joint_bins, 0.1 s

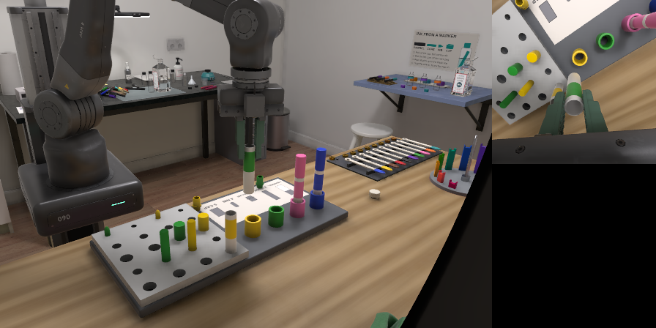R joints -33 32 79 0 69 57, 519 215 211, 0 0 -100, 41 91 0, 20. Torso joints 436. Camera 1061 -174 464, -75 53 -39, 57 82 1

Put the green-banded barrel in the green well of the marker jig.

120 133 124 127 128 146 42 128
